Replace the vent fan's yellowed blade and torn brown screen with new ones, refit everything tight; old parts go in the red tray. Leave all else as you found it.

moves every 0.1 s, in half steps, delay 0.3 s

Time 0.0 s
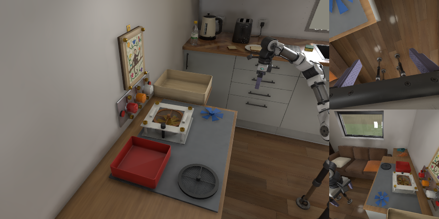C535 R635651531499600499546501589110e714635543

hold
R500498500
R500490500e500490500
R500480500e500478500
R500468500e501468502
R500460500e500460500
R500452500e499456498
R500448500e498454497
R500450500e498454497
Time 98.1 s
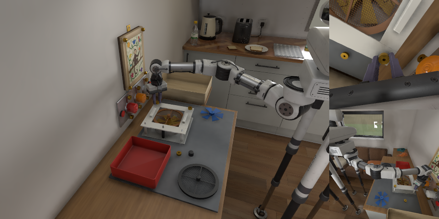C535 R488680523501600500413500451024e578621512

hold
hold
hold
R500500500500500500510
R500500500500500500506
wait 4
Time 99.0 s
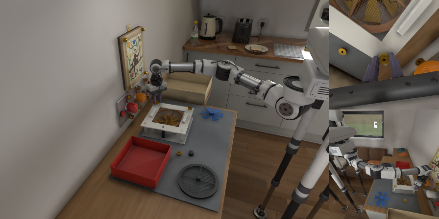C535 R488680523501600500416500445024e578621512

R500500500500504500500
R501500502500536500500
R503500500500578500500
R502500499500602500500
R500500500500608500500
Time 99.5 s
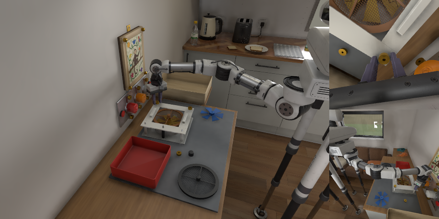C535 R488680523501600500414500448030e578621512

R500500500500610500500
R500500500500610500500
R500500500500610500500
R500500500500610500500
R500500500500610500500
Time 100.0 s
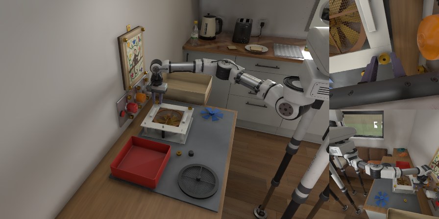C535 R488680523501600500407501536030e578619513

R500500500498606501500
R499500498498574501500
R500500500500532500500
hold
R500500500500500500500
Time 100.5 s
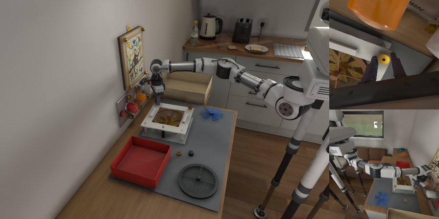C535 R488680523500600500476500597030e578618512

R500500500500500500470
hold
hold
hold
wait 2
R500500500500498500500
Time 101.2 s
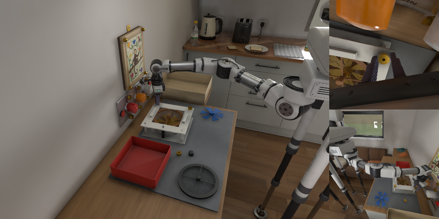C535 R488680523500600500482500598023e578618512

R500500500500464500500
R498500501500422500500
R498500501500398500500
R500500500500392500500
R500500500500390500500
R500500500501390502500
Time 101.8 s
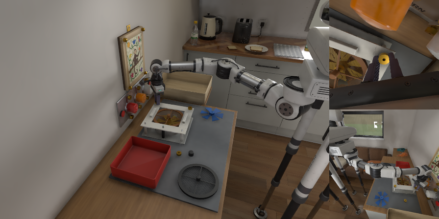C535 R488680523500600500457501590022e578618512

R500500500501390502500
R500500500503390500500
R500500500503390500500
R500500500500394500500
R502500499500426500500
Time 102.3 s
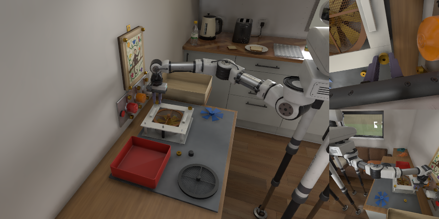C535 R488680523500600500401500515022e578620512

R502500499500468500500
hold
R502500499500500500500
R502500499500500500510
R502500499500500500508
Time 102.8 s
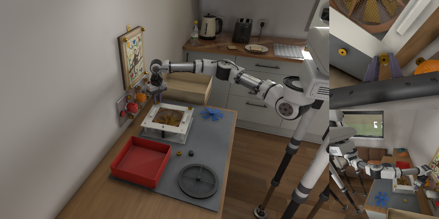C535 R488680523500600500416500446022e578620513

hold
hold
R500500500500504500500
R500500500500536500500
R500500500500578500500
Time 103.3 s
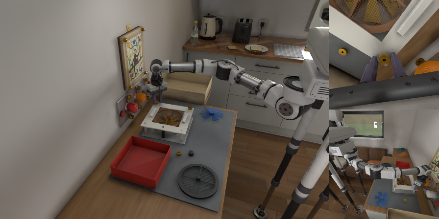C535 R488680523500600500416500446030e578620513

R500500500500602500500
R500500500500608500500
R500500500500610500500
R500500500498610501500
R500500500498610501500
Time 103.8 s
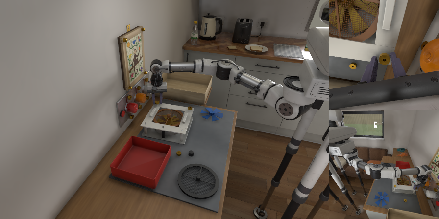C535 R488680523500600500400500498030e578620513

R500500500500610500500
R500500500500610500500
R500500500498606501500
R500500500498574501500
R500500500499532498500
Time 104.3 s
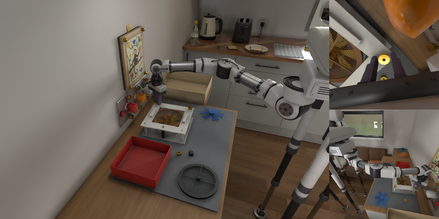C535 R488680523500600500443500582030e578618512

hold
R500500500500500500500
hold
hold
R500500500500500500470
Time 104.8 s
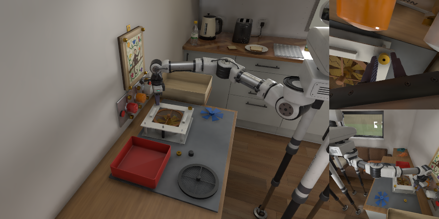C535 R488680523500600500482501598030e578617512

hold
hold
hold
hold
hold
R500500500500496500500
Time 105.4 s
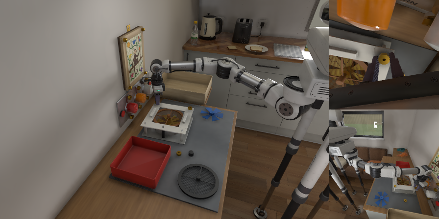C535 R488680523500600500482500598024e578617512

R500500500500464500500
R498500501500424500500
R498500501500398500500
R500500500503392500500
R500500500503390500500
R500500500500390500500
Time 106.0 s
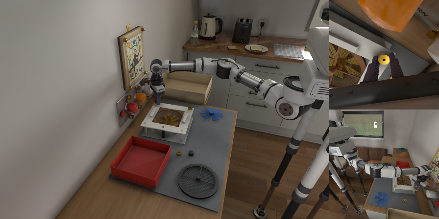C535 R488680523500600499450501586024e578618512

R500500500500390500500
R500500500500390500500
R500500500500390500500
R500500500501394502500
R500500500501426502500
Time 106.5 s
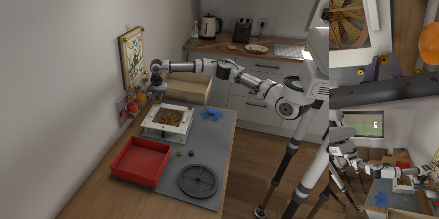C535 R488680523500600500400500506024e578619512

R500500500500468500500
hold
R500500500500500500500
R502500499500500500510
R502500499500500500506
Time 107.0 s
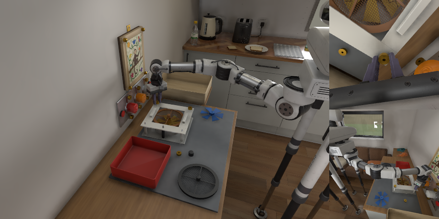C535 R488680523500600500416500446024e578620512

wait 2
R500500500500502500500
R498500501500534500500
R500500500500578500500
R500500500500604500500
R500500500500608500500
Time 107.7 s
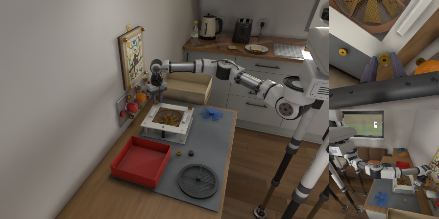C535 R488680523500600500415500447030e578620513

R500500500500608500500
R500500500500610500500
R500500500498610501500
R500500500498610501500e501500502
R500500500500610500500
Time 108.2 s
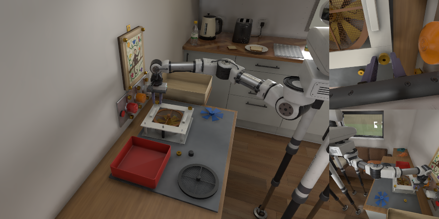C535 R488680523500600500404500527030e578619512

R500500500499606498500
R500500500500574500500
R500500500500532500500
hold
hold
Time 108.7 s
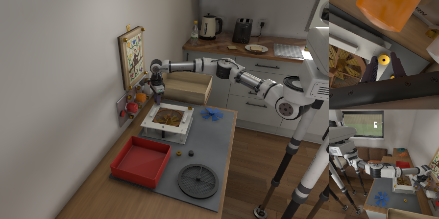C535 R488680523500600500468500595030e578618512

R500500500500500500470
hold
hold
hold
R500500500500498500500
R500500500500464500500
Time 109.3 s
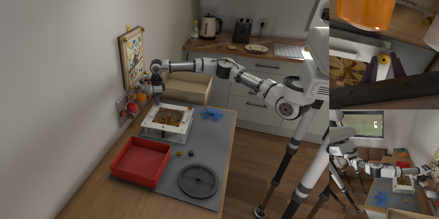C535 R488680523500600500483500598026e578618512

R500500500500422500500
R500500500500398500500
R500500500500392500500
R500500500500390500500
R500500500500390500500
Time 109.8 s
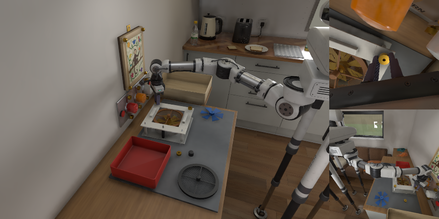C535 R488680523500600500458500591022e578618512

R500500500500390500500
R500500500500390500500
R500500500501390502500
R500500500501394502500
R500500500500426500500
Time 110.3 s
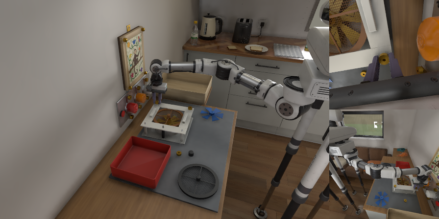C535 R488680523500600500401501516022e578619512

R500500500500468500500
hold
hold
R500500500500500500510
R500500500500500500508
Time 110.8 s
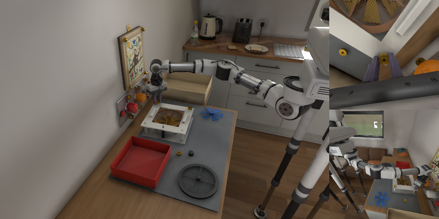C535 R488680523500600500416500446022e578620513

hold
hold
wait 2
R500500500500516500500
R500500500500556500500
R500500500500592500500
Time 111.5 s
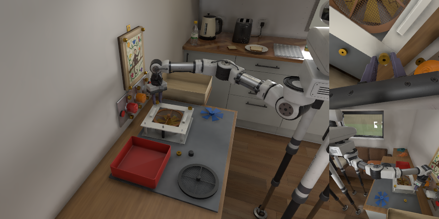C535 R488680523500600500416500446030e578620513

R500500500500606500500
R500500500500608500500
R500500500500610500500
R500500500500610500500
R500500500500610500500
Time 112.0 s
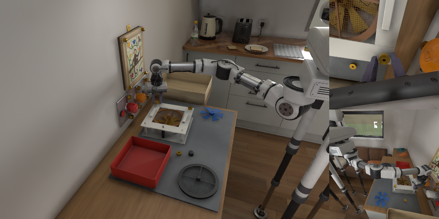C535 R488680523500600500400500498030e578620512

R500500500498610501500
R500500500498610501500
R500500500500592500500
R500500500500552500500
R500500500500518500500
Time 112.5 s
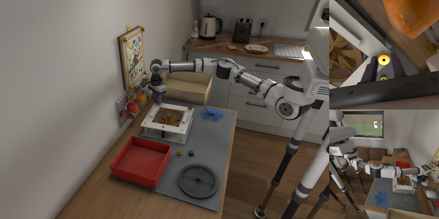C535 R488680523500600500443500582030e578618512

hold
hold
R500500500500500500470
hold
hold
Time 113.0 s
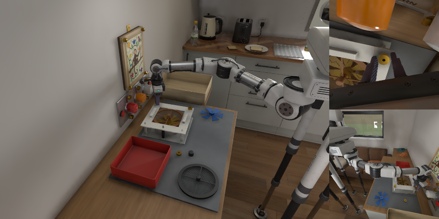C535 R488680523500600500483500599030e578617512

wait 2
R500500500
R500500500500482500500
R500500500500442500500
R500500500500408500500
R500500500500394500500
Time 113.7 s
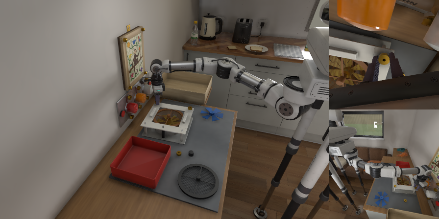C535 R488680523500600500483500599024e578617512

R500500500502392499500
R500500500502390499500
R500500500500390500500
R500500500500390500500
R500500500500390500500
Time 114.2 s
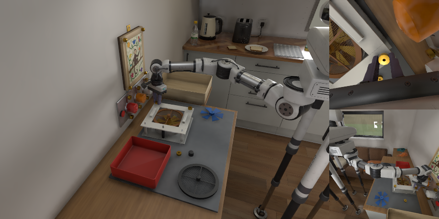C535 R488680523500600500420500561024e578618512

R500500500501390502500
R500500500501406502500
R500500500500446500500
hold
hold
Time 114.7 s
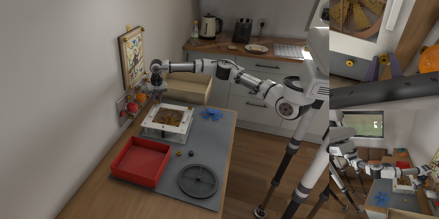C535 R488680523500600500406500467024e578620513

R500500500500500500510
R500500500500500500506
hold
hold
R500500500500504500500
R500500500500536500500
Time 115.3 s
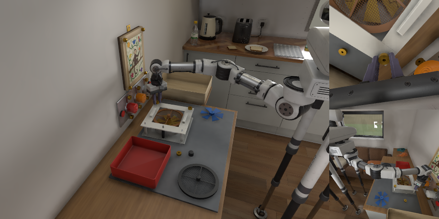C535 R488680523500600500416500446024e578620513

R500500500500576500500
R500500500500602500500
R500498500500610500500
R502498499500610500500
R502500499500610500500
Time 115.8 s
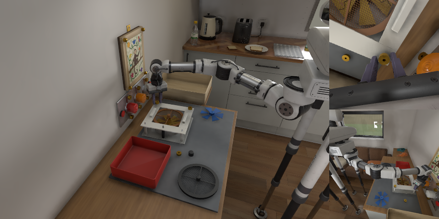C535 R488680523500600500405500469030e578620512

R500500500500610500500e500502500
R500500500498608501500
R500502500498608501500
R500500500500606500500
R500500500499576498500
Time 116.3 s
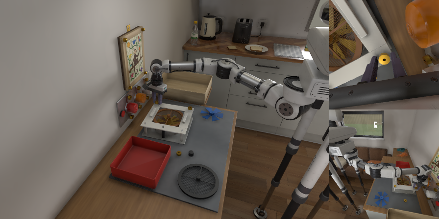C535 R488680523500600500422500562030e578618512

R500500500
R500500500500506500500
hold
R500500500
R500502500500500500470
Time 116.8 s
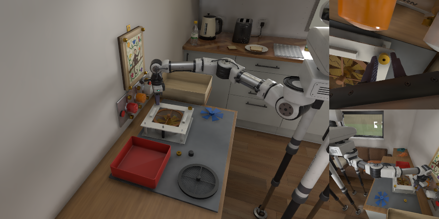C535 R488680523500600500482500598030e578618512

hold
R500500500
hold
hold
hold
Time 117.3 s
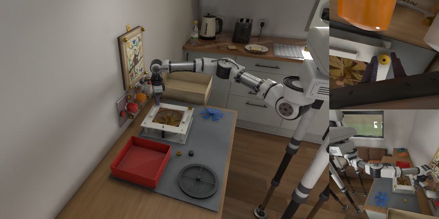C535 R488680523500600500482500598030e578618512

R500500500500498500500
R500500500500464500500
R500500500500422500500
R500500500500398500500
R500498500500392500500
R500498500500390500500
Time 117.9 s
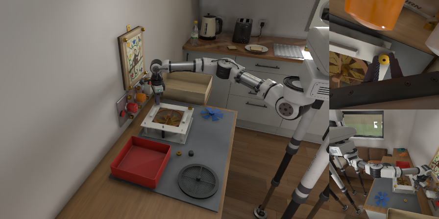C535 R488680523500600500466500594022e578618512

R500498500500390500500
R500498500500390500500
R500498500500390500500
R500498500501392502500
R500498500503394500500
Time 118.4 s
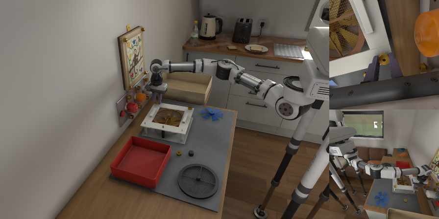C535 R488680523500600500403500525022e578619513

R500496500502426499500
R500496500500466500500
R500496500
R503498500500500500500
hold
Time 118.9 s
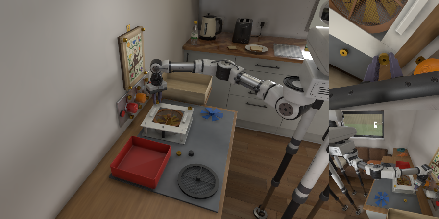C535 R488680523500600500415500447022e578620513

R500500500
hold
R500498500
R502488499500504500500
R506472501500508500500
R536468509500522500500
R576472517500538500500
